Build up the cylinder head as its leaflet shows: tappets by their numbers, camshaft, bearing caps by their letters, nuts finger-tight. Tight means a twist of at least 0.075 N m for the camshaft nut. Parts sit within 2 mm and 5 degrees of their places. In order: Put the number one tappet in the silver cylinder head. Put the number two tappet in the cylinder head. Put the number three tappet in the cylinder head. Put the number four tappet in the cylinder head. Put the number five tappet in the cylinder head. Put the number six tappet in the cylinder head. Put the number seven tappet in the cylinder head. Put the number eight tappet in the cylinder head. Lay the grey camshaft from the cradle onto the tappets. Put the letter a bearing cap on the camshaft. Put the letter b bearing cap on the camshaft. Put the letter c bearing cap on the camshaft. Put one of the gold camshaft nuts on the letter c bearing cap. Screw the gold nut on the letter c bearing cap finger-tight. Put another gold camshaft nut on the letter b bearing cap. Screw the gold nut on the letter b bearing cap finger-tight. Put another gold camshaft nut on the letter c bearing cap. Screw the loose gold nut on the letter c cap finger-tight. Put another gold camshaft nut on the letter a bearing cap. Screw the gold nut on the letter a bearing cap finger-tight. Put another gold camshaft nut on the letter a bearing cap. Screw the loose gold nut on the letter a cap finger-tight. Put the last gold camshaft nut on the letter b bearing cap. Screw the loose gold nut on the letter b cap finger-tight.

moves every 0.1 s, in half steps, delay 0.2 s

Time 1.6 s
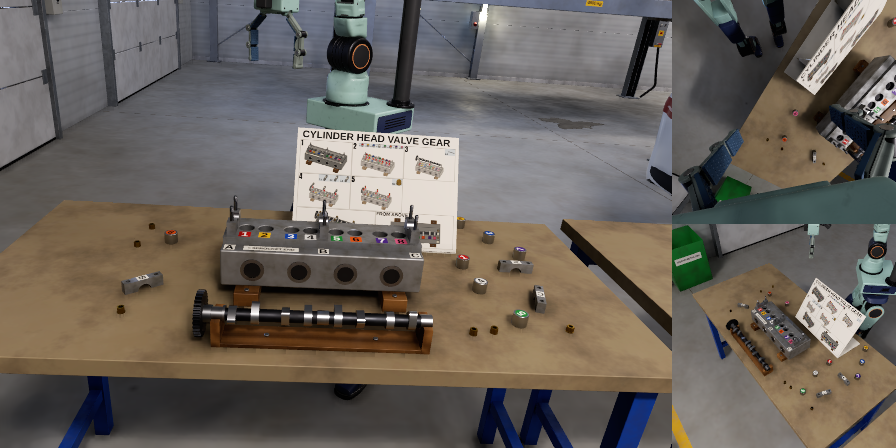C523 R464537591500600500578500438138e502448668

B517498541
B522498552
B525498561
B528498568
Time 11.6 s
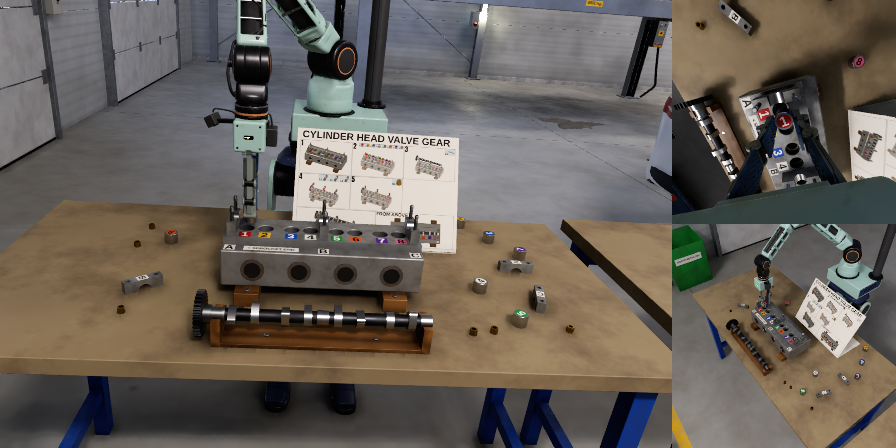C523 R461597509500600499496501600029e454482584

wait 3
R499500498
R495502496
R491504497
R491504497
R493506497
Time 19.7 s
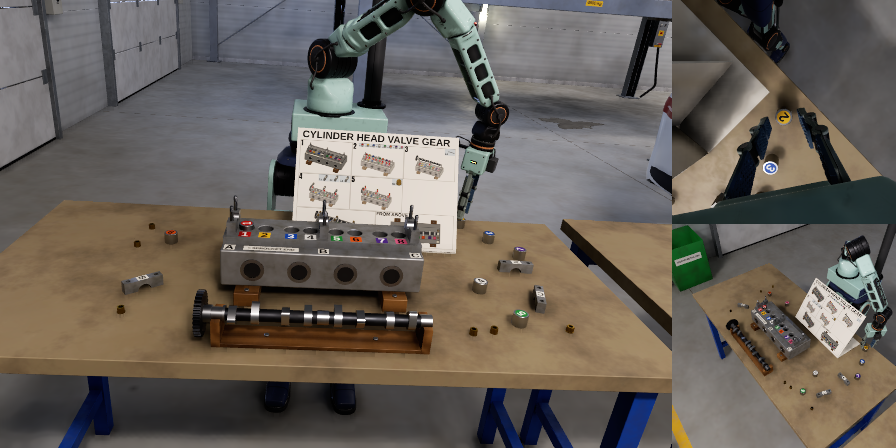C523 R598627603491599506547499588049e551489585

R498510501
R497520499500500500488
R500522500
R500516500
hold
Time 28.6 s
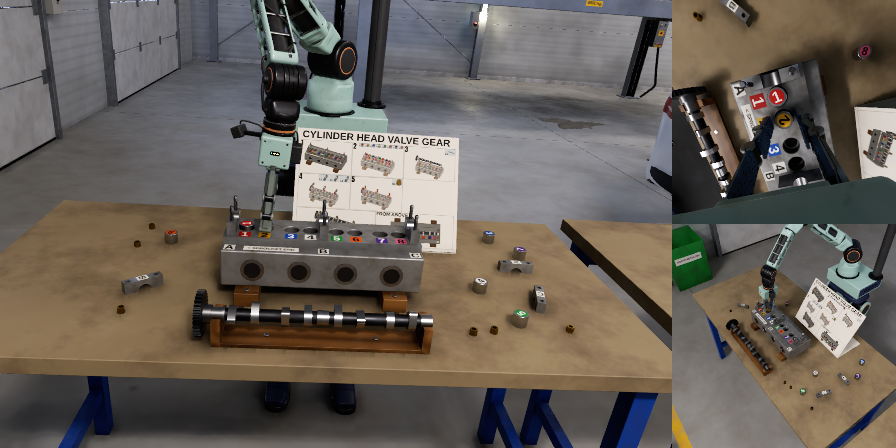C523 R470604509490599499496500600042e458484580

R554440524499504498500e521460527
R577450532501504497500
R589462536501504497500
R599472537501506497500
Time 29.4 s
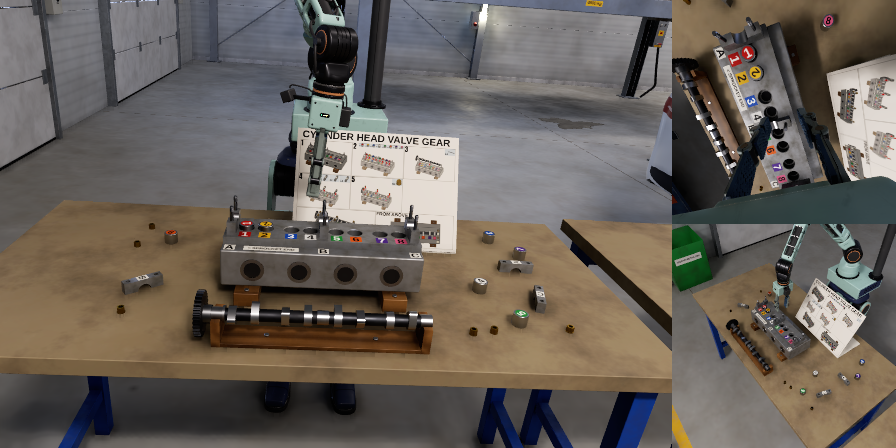C523 R499586520491600499501501600049e472469587

R599496539501504497500
R602498540501504497500
R599502539501504497500
R602504540501504497500
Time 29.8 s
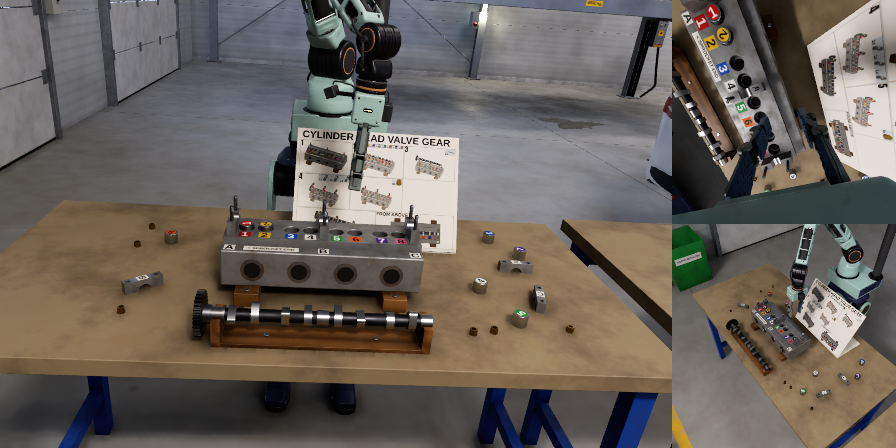C523 R521584529493600500505501600049e481466587

R600506541501506497500
R598508542501506497500
R599510544501504497500e544508483
R599512544501504497500
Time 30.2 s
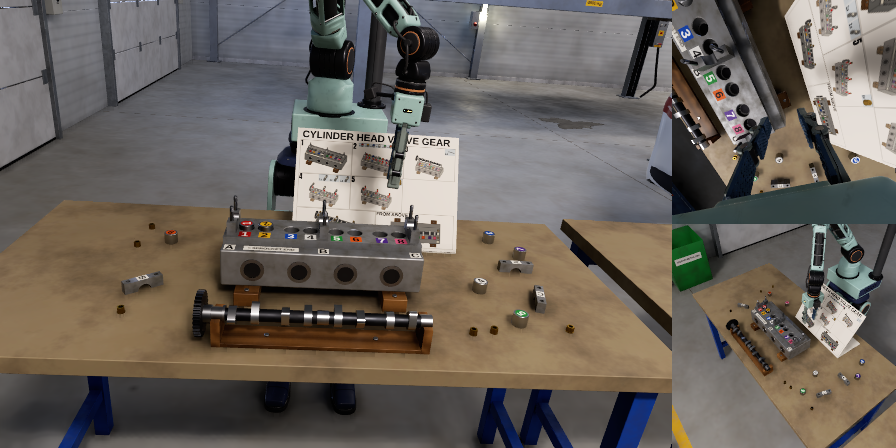C523 R542585538494600500509501600049e493466585

R595514545501504497500
R596516546499504496500
R595518547499506496500
R593520548
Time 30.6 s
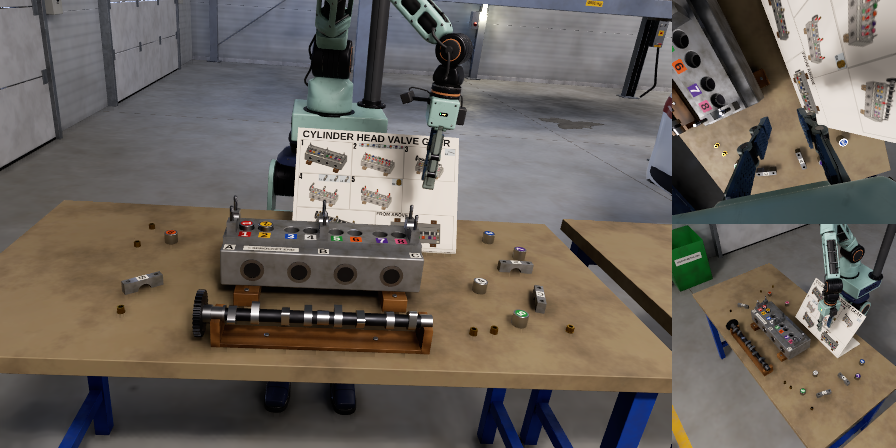C523 R564588548496600500512500599049e504469582

R592522551501504497500
R591526552501506497500
R589528553e563528494
R586532556498504497500e565530497
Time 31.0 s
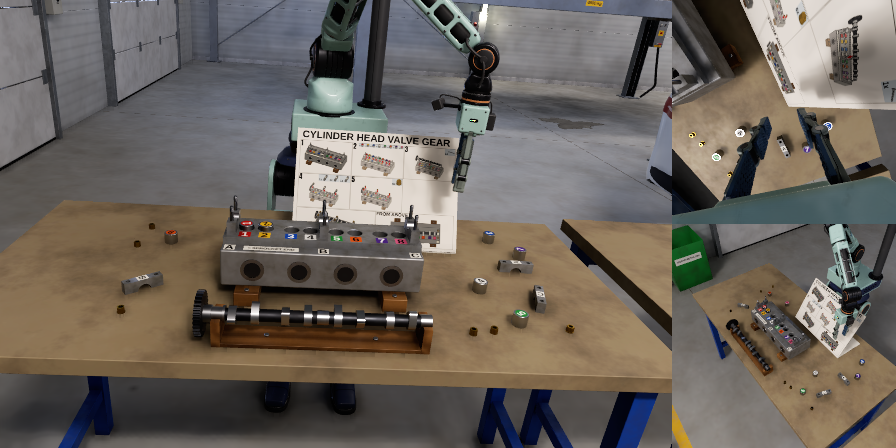C523 R586593561498600501516500599049e519473580

R584536557499506496500
R581544559
R570552554499504498500
R550564541498504497500
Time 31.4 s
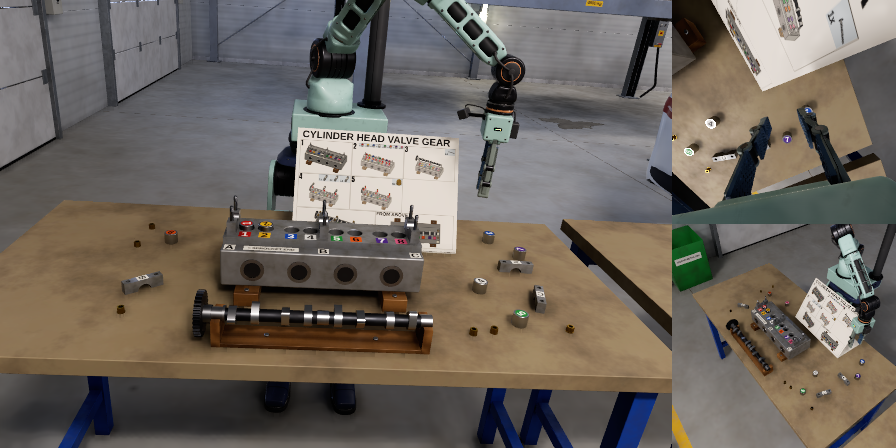C523 R605601573499600501520499598049e534481580

R528576527
R511584512501502497500
R502586503
R500564500
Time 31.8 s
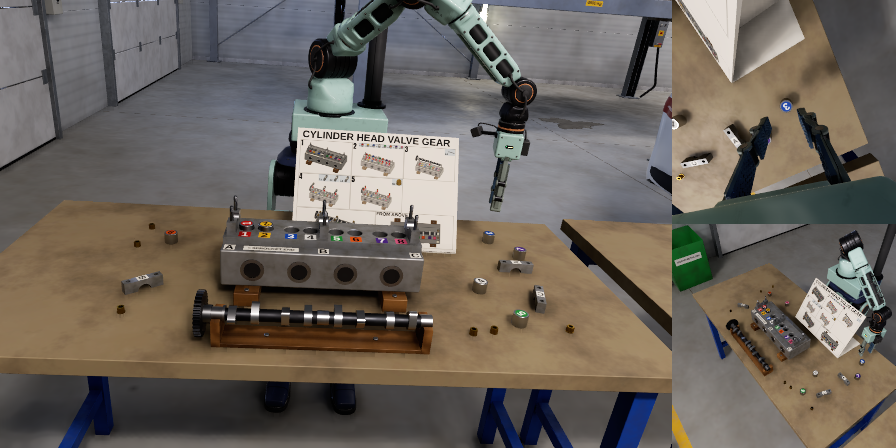C523 R612615580500600500522500598049e546490580

R500540500
R500518500
hold
hold
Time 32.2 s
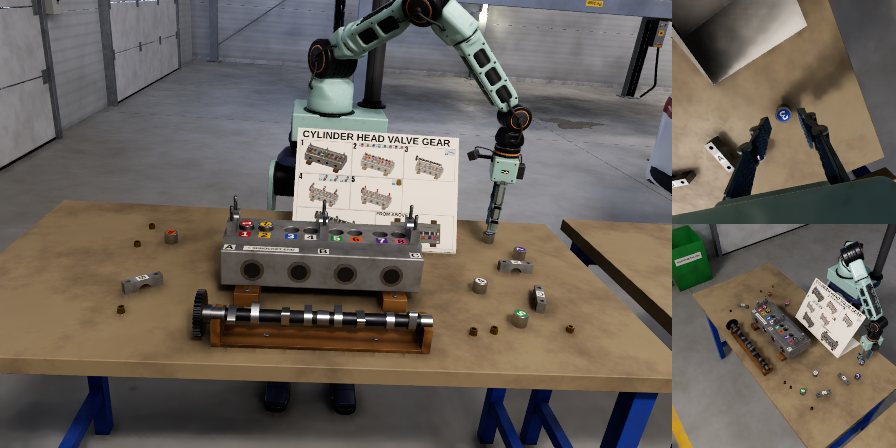C523 R612627580500600500522499597049e550496579

hold
hold
R498510501
R498520501500500500489
R498520501
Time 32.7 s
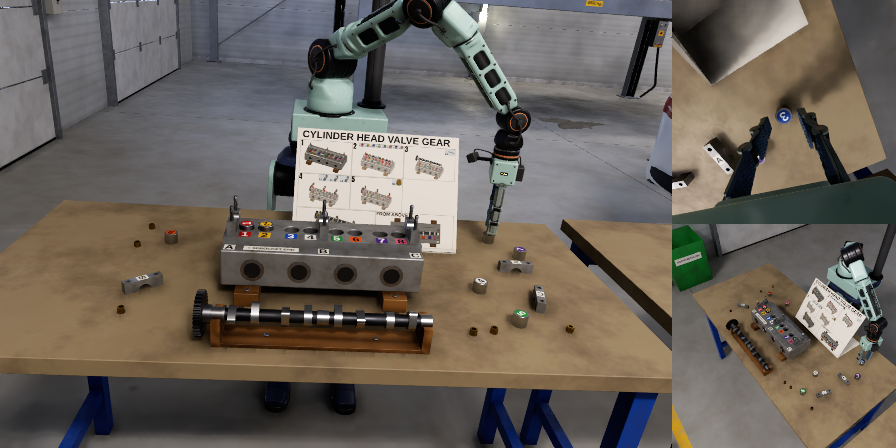C523 R612628580501600500522500597049e550496579

R500516500
hold
hold
R499500498500500500463
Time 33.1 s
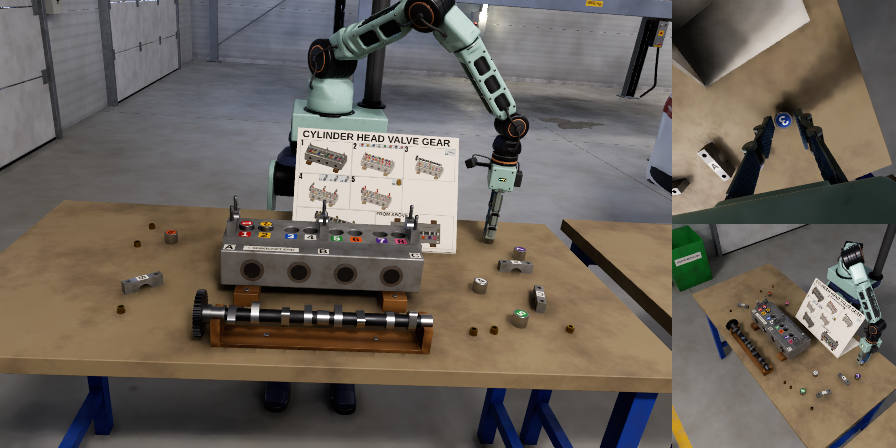C523 R612632580500600500522500597038e551498579

hold
R500500500
hold
hold
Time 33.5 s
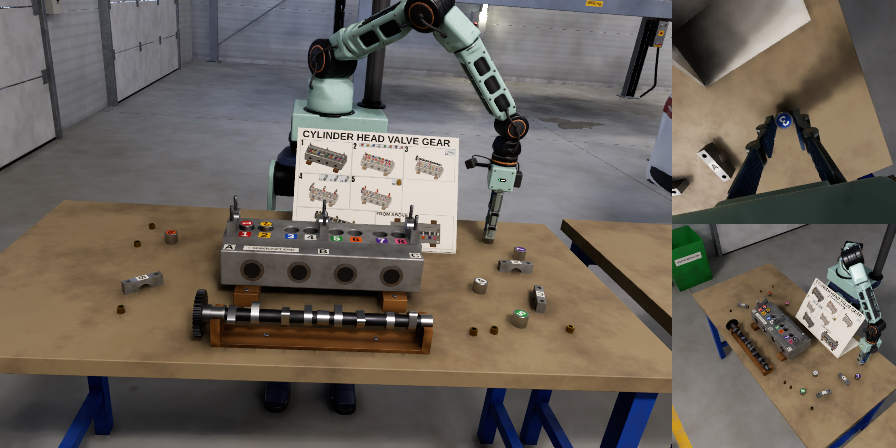C523 R612632580500600500522500597030e551498579

hold
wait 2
R500476500e486488497
R500446500
R500416500
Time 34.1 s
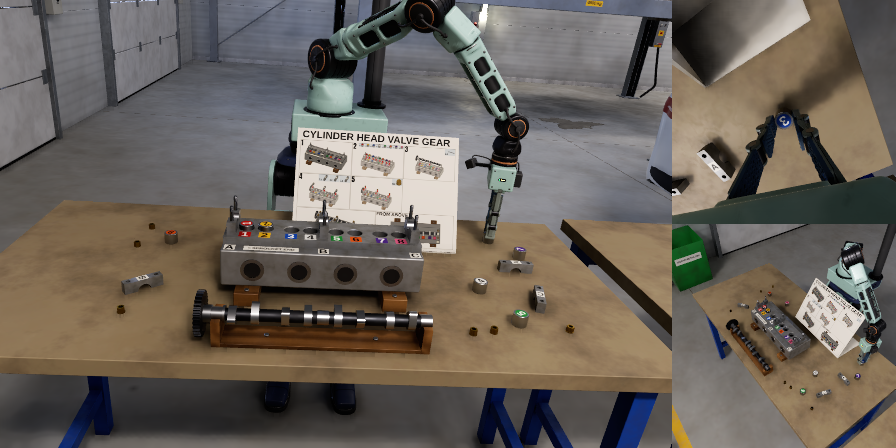C523 R612630580501600500522500597030e550497579

R500398500
R497396495
R488406489501498502500
R463422470501496502500
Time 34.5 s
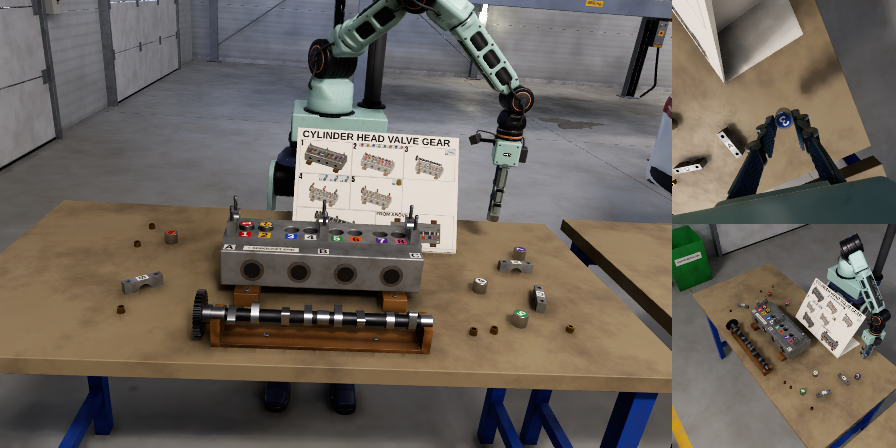C523 R612610580501600500522500597030e543485582

R439436449500496500500e428460493
R423450439500496500500
R415462439501494502500
R410468442501494502500
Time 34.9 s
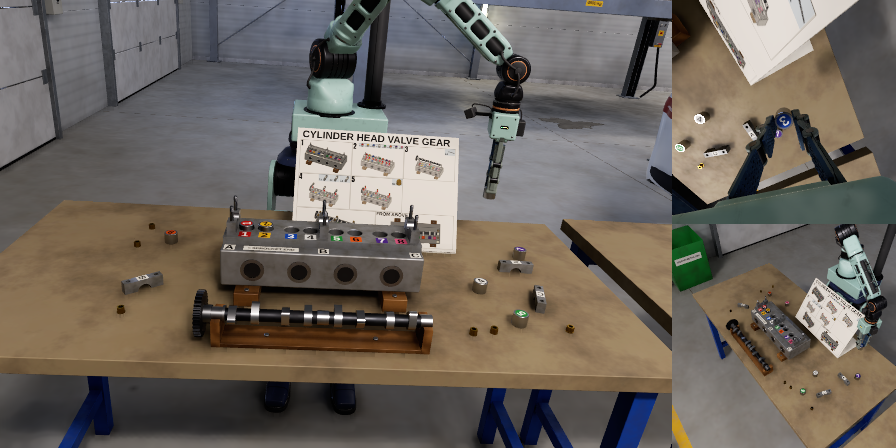C523 R600595570501600500519500598030e528476581

R406470443500494500500
R407474447500494500500
R404478447e428480505
R400480449499496503500e428484508
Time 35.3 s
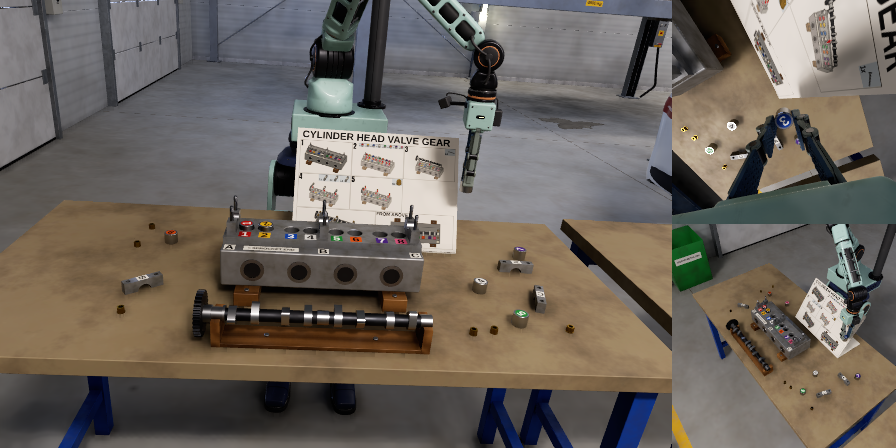C523 R580589558501600500515500599030e511469583

R402482451501494502500e434486513
R401484453500494500500e437486518
R399484454500496500500e440488519
R399486454498496501500e442492517
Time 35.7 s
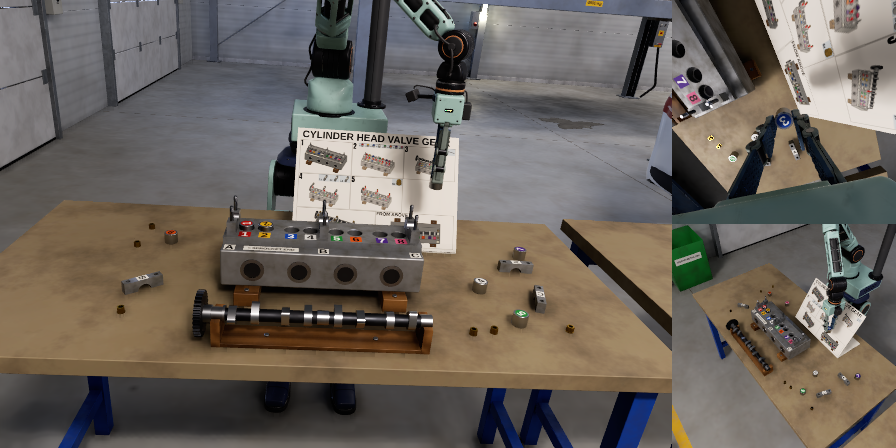C523 R559585547501600500511500599030e496466585

R399486454499494503500
R399488457501494502500
R395488455500494500500
R398492456498496501500
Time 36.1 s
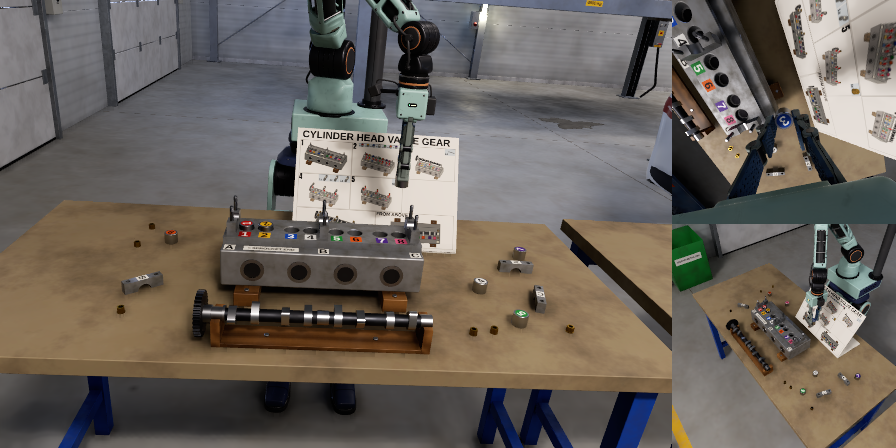C523 R534581536501600500506500600030e483464589

R397494454498496501500
R398494453499494503500
R397496451501494502500
R402504451500496500500e451526492
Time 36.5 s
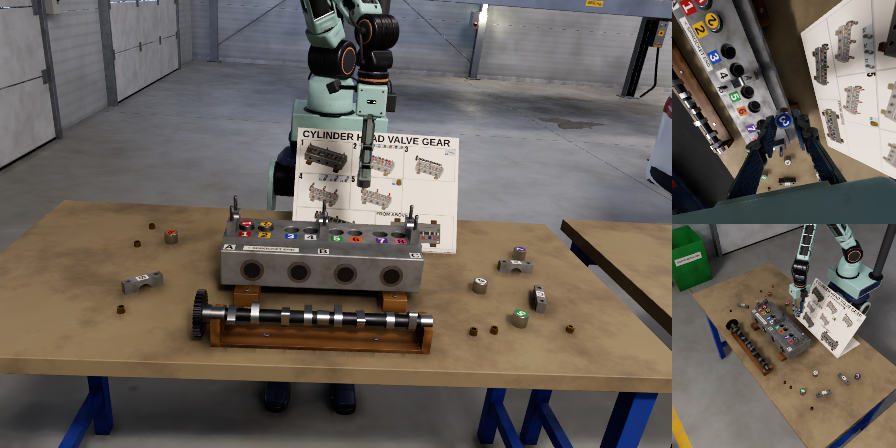C523 R514580527501600500503500600030e473466591

R402512451498496501500e451532487
R406524450498494501500
R412540451498494501500
R433562458498496501500
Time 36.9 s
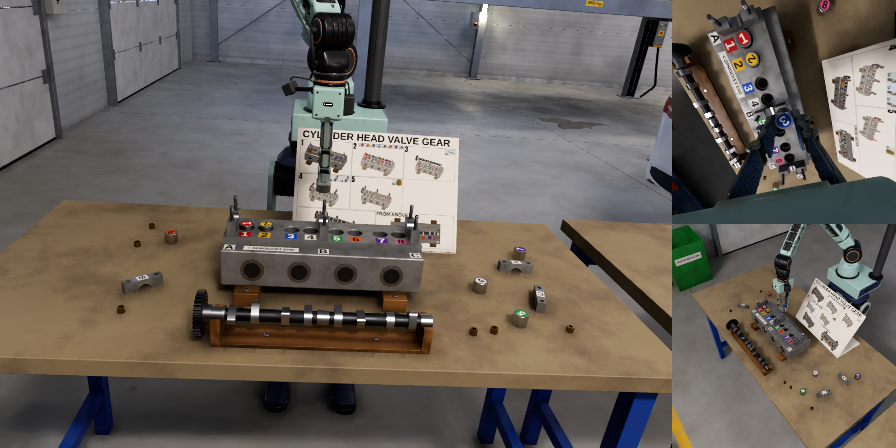C523 R493582516501600500499500600030e462473588

R457574471498496501500
R483562485
R497540495
R503516501
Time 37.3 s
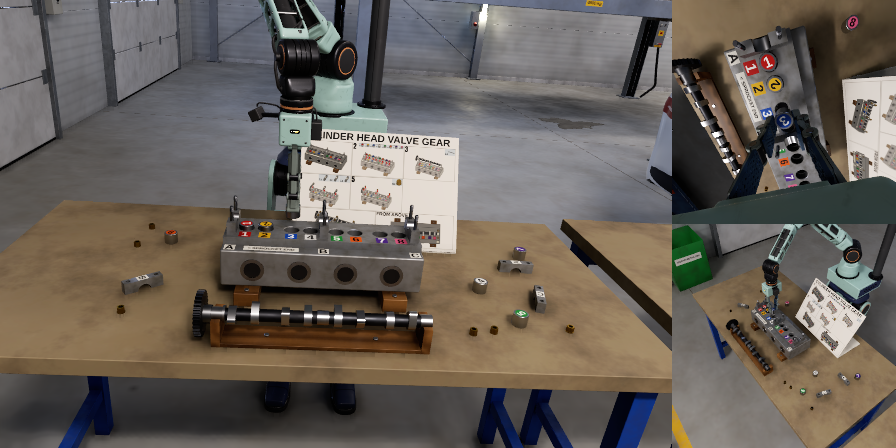C523 R483597509501600500496500600030e457483581

hold
R501500502
hold
hold
hold
